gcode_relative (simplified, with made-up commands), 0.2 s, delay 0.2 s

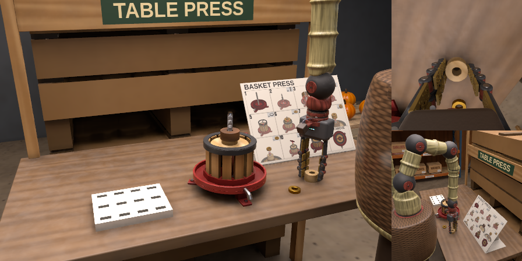R 369 78 28, 0 0 -100, -91 -41 0, 43. Base. Camera -473 778 526, 89 -33 -32, -35 -94 -2

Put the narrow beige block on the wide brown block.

G91 G1 X2.5 Y4.3 Z25.2 A0.3 B-0.3 C0.0 S32.6
